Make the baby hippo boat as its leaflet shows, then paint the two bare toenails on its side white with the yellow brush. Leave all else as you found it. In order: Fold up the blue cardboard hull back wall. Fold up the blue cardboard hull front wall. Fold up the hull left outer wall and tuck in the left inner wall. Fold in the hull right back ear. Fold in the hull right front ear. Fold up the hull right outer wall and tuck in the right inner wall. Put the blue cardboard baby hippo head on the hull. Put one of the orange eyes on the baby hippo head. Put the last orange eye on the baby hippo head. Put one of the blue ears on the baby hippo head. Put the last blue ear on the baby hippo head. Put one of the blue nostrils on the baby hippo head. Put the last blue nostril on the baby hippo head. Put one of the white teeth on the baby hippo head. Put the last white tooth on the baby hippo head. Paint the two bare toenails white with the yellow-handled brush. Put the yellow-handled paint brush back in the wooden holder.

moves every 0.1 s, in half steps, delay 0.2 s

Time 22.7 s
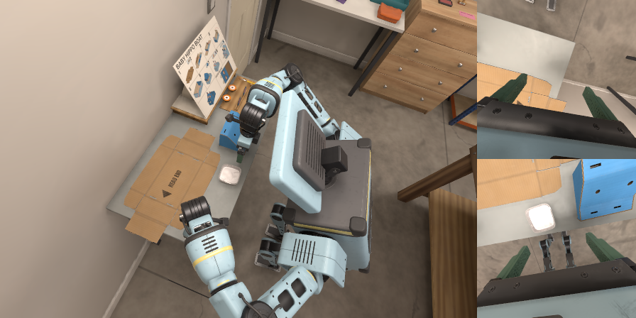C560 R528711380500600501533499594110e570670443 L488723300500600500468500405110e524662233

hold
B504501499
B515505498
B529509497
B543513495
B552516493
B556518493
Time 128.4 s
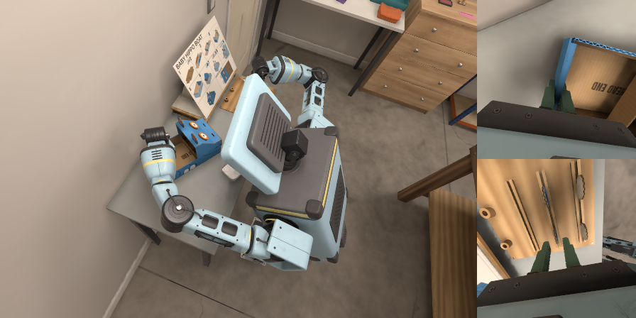C560 R545740473500600499593500464025e619703482 L444749376500600499578501562009e472692305

hold
R500522498502500500500
R498542499
R498552501
R498548501501500502475
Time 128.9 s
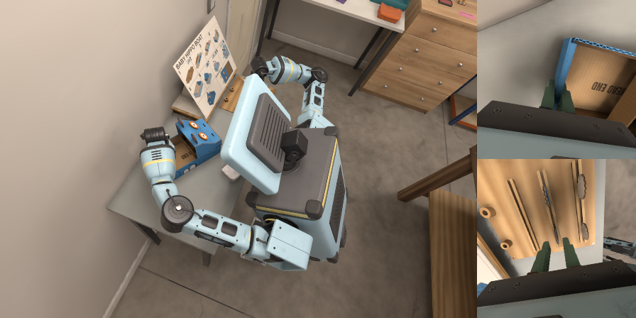C560 R545742473500600500593500464025e619703482 L444749376500600499578500562009e472692305

R500528500
R500508500
hold
R498494499
R494464493499498498500
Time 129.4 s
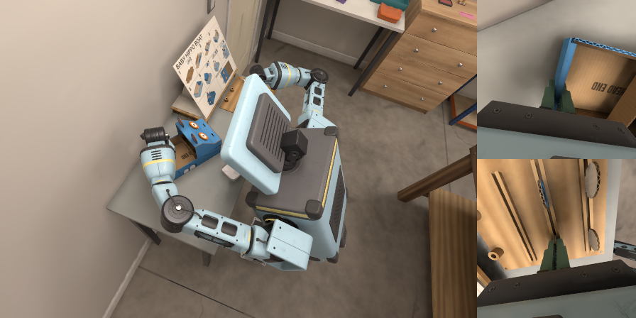C560 R545751472500600500593500464003e621705482 L444749376500600499578500562009e472692305

R485430483499494498500
R463416454499480496500
R444422426498466492500e404442510
R431428410497460488500e381432504
R426434405497458488500e376432493
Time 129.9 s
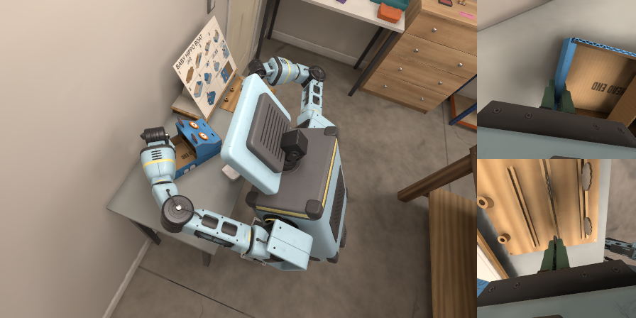C560 R539737465502600499597498474003e607697484 L444749376500600499578501562009e472692305

R426442404497456488500
R425446402498456490500
R422456398499454490500
R422464396501454489500e370450436
R420470397501454489500e373458423
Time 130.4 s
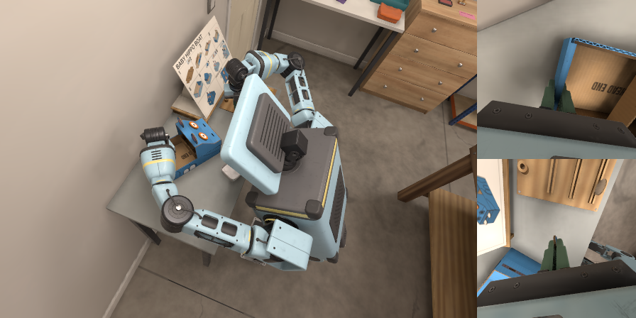C560 R521722443512599500599488510003e579683480 L444749376500600499578501562009e472692305

R422478396503452489500e382462411
R425492400503452489500e396462401
R431504410504456491500e413474405
R461532446503472495500
R492556484
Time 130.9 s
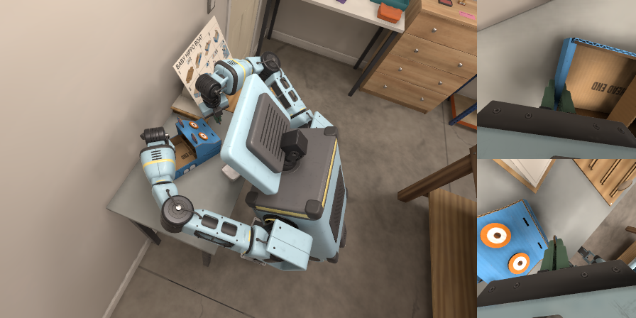C560 R498715413522597512581475554003e542671453 L444749376500600499578500562009e472692305

R505542503
hold
R500500500
hold
R501502502
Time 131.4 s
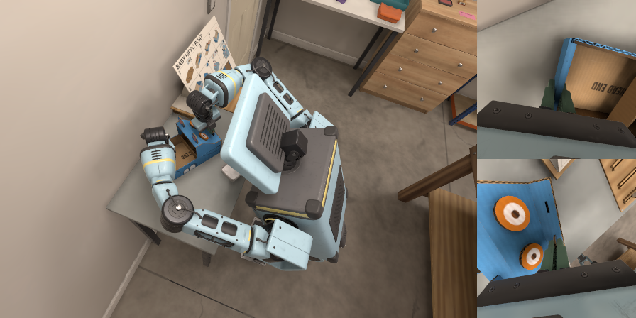C560 R495723408522596514576474560003e539674452 L444749376500600499578501562009e472692305

R502504501500500502500
R504508499499500504500
R503510497
R501510498
R500510500
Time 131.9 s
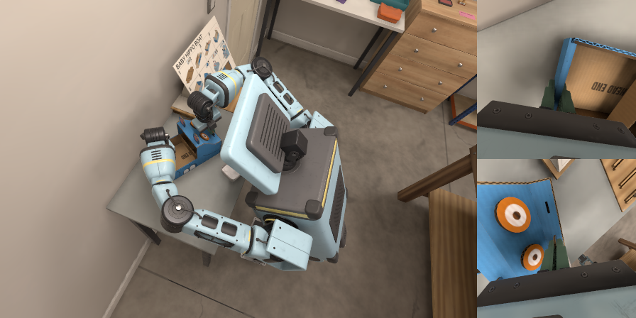C560 R495723408521597514576475560003e540674453 L444749376500600499578500562009e472692305

R500512500
R500512500
R500510500
R500500500
hold
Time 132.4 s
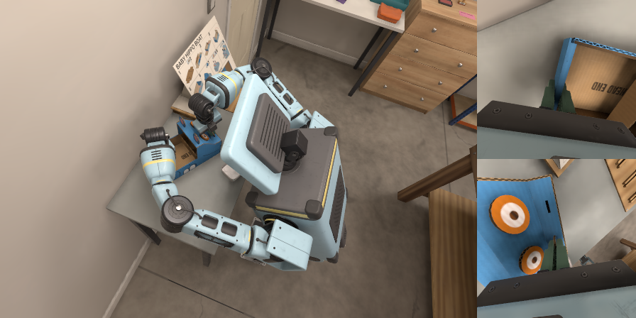C560 R496726408520597514576475560003e540676453 L444749376500600499578501562009e472692305

hold
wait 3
R499500498
R498502499498500501500
R500502500492500510500
R503502503486500518500
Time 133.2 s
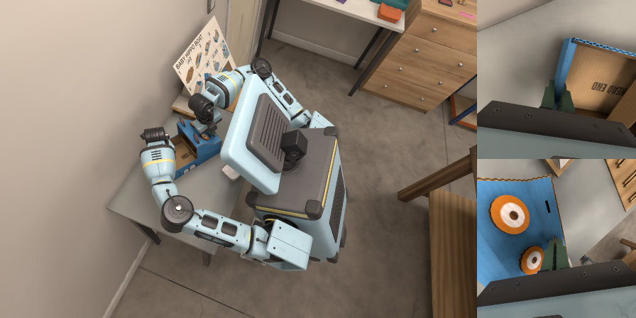C560 R496726408520597514576475560003e540676453 L444749376500600499578500562009e472692305

R505504505483500521500
R505504505485500520500
R505502503489500513500
hold
hold
